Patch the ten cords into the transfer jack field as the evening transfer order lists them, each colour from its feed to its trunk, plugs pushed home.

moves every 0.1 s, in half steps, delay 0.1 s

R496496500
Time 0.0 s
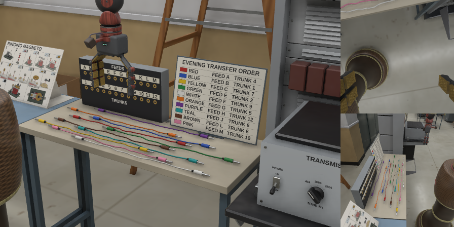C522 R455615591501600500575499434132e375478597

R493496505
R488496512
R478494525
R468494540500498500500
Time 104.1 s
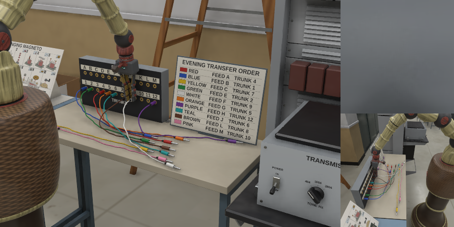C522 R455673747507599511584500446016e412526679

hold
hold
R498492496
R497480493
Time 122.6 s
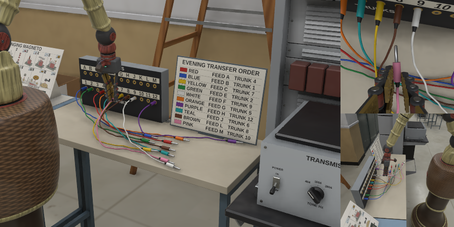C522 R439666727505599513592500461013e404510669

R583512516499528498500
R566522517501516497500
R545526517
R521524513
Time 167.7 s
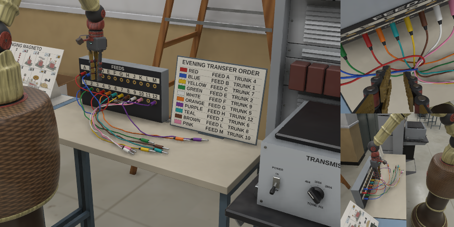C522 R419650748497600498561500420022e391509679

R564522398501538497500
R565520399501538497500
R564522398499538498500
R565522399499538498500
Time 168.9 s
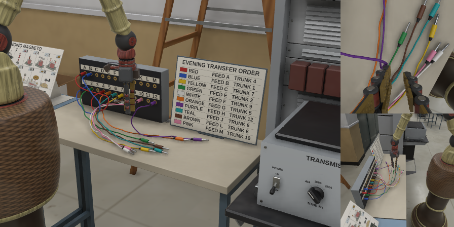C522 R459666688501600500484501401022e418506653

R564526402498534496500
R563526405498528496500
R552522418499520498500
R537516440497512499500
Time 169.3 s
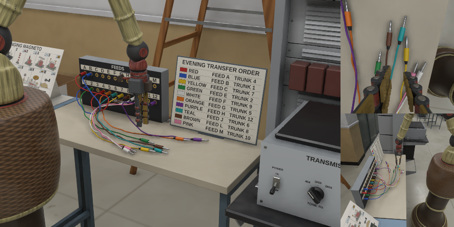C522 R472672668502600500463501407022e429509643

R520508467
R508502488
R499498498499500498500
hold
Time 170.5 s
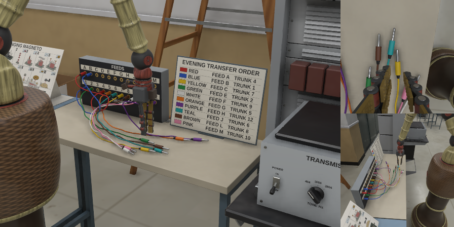C522 R474678662503600499459500409022e434513640

R483562505
R488556503
R491546500
R497532499
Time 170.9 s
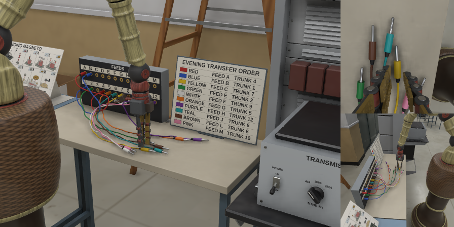C522 R472692664503600498459500409022e438523645

R499516498
R497508499
R497500499
hold
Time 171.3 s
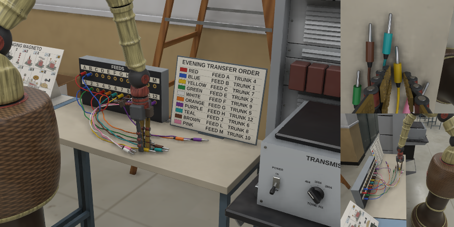C522 R472695664503600499459500409022e439527646

hold
hold
hold
R497500499500500500478
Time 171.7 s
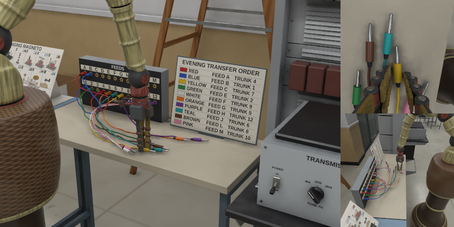C522 R472695664503600499459500409022e439527646

hold
R496502500
hold
hold
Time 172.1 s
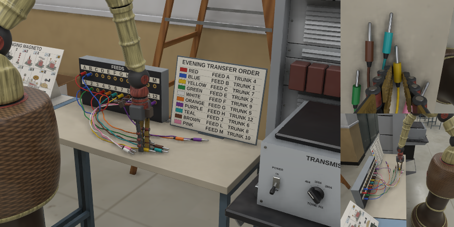C522 R471696664503600499459500409014e439528646

hold
R497498499
hold
R497496499
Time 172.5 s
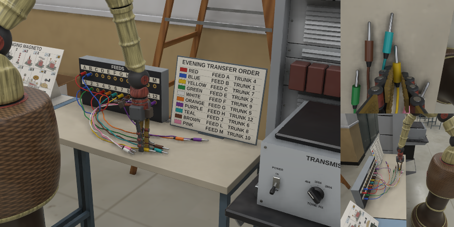C522 R471696664503600499459500409013e440528646

R497490499
R496470502
R492446508500496500500
R483418521500492500500
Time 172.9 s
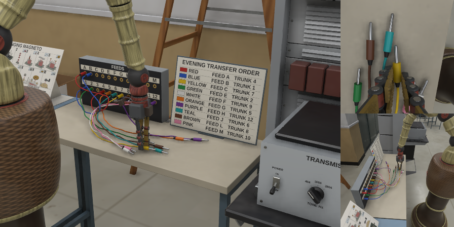C522 R471693664504600499459500409012e439526646

R472402532500486500500
R463402549500478500500
R453416562500472500500
R443438580498464501500
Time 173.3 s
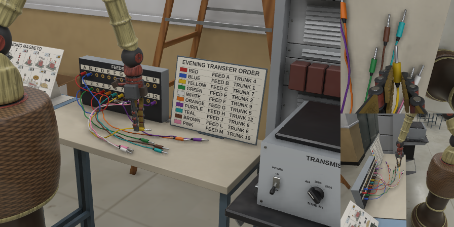C522 R465675672505600500470501404012e429512646

R437456591499458503500
R431468596499456503500
R432468598501456502500
R429470597503456501500
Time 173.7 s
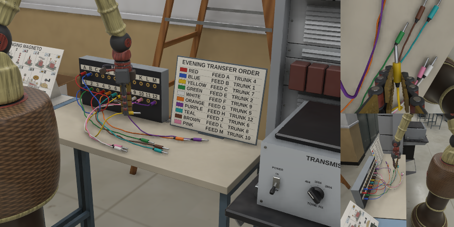C522 R453666690505600499498499400012e416505653

R430468594503456501500
R430470594503456501500
R431470596501456502500
R432472598502456504500
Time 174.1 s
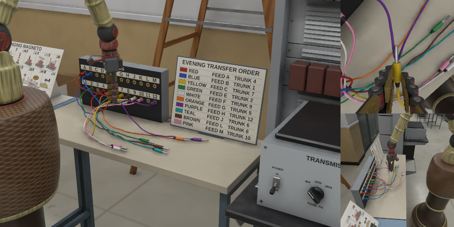C522 R439660710505600501529499404012e405503661

R431470596502456504500
R433468595501456502500
R432468593501456502500
R433470595503456501500
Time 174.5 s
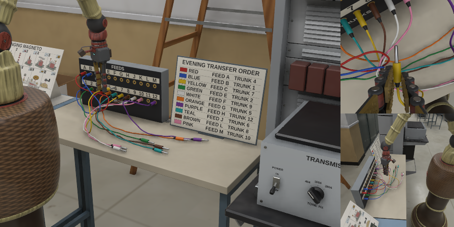C522 R425655730504600501557499418012e395504668

R433470595503456501500
R430472594503460501500
R433474595501466502500
R438486588501476502500
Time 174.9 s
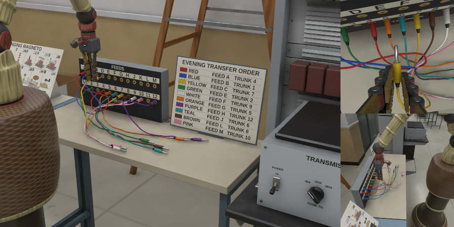C522 R411650750503600503578499438012e387506676

R447500582503484501500
R466518563503492501500
R486526543
R501526522
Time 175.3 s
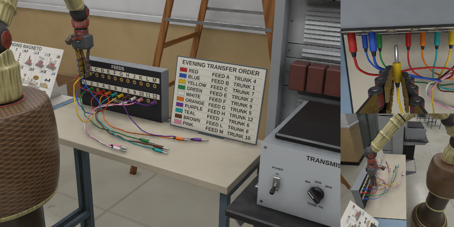C522 R402651767502600502584499446012e381514684

R507514510
R504504500
hold
hold
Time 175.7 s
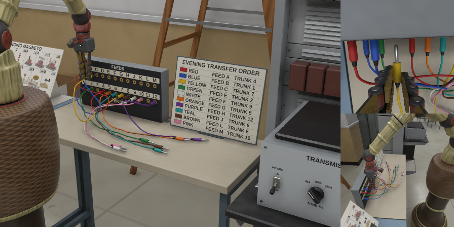C522 R403655769502600503584500446012e382518687

hold
hold
hold
R504496498
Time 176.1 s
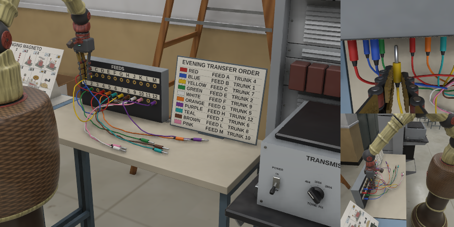C522 R402655769502600503584500446012e382518687

R504496500
R506496504498498501500
R508496508
R512496512
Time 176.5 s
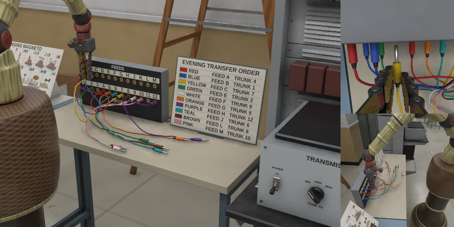C522 R403655770502600502585500447012e382519688

R514498518
R516496521
R517494523502500499500
R520492526
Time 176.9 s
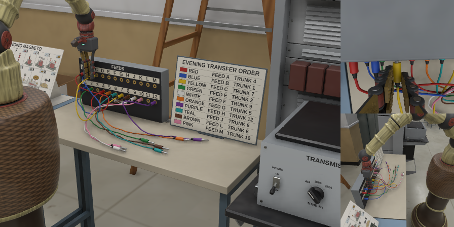C522 R406655774502600502585500447012e384522690

R521490528504500498500
R519490529
R518490527
R511490515
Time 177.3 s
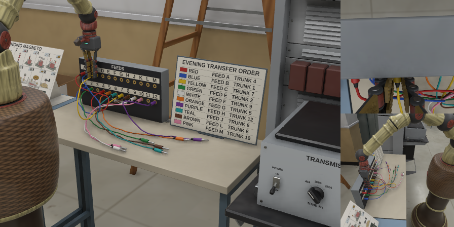C522 R408655777501600501585499447013e385527692

R508492509
R503494503
R501496497504500498500
R500496496
